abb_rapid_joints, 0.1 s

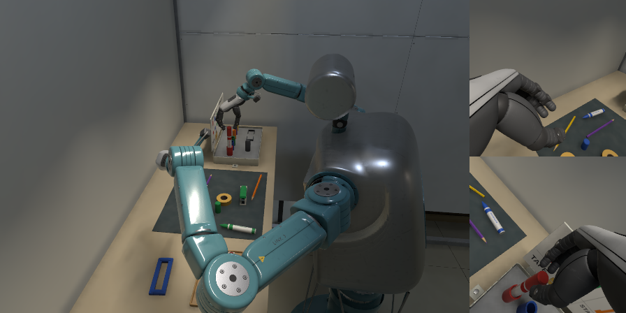R joints 91 64 -59 98 83 -71 7, 598 -326 162, 0 2 -100, 91 42 1, 31, tips 15 24 124, 21 70 126, 4 70 125. L joints 97 70 -57 123 91 -57 70, 521 177 269, -1 -71 -71, -100 1 0, 29, tips 15 -25 124, 21 -69 126, 4 -69 125. Torso joints 158. Base. Camera 76 876 776, 33 -80 -50, -93 -38 -1
T_ROB_R: MoveAbsJ [91.3,64.4,-58.7,98.3,82.8,-71.3,7.3], vmax, fine, tool0;
T_ROB_R: g_MoveTo 31.1;
T_ROB_R: Set_thumb [15.1,23.8,124.4];
T_ROB_R: Set_index [20.8,70.0,125.8];
T_ROB_R: Set_middle [3.9,69.8,125.0];
T_ROB_L: MoveAbsJ [96.8,70.4,-57.4,122.7,91.3,-56.8,69.6], vmax, fine, tool0;
T_ROB_L: g_MoveTo 28.7;
T_ROB_L: Set_thumb [15.2,-25.0,124.4];
T_ROB_L: Set_index [21.5,-68.5,125.6];
T_ROB_L: Set_middle [3.8,-68.9,125.1];
Set_torso [158.5];
Set_base [0.0,0.0,0.0];

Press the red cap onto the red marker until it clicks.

T_ROB_R: MoveAbsJ [93.2,64.2,-58.1,98.5,82.7,-74.0,7.5], vmax, fine, tool0;
T_ROB_R: g_MoveTo 31.4;
T_ROB_R: Set_thumb [15.3,23.7,124.4];
T_ROB_R: Set_index [20.8,70.1,125.8];
T_ROB_R: Set_middle [3.9,69.9,125.0];
T_ROB_L: Set_thumb [15.4,-24.9,124.4];
T_ROB_L: Set_middle [3.8,-68.2,125.1];
Set_base [-0.2,-0.3,0.0];
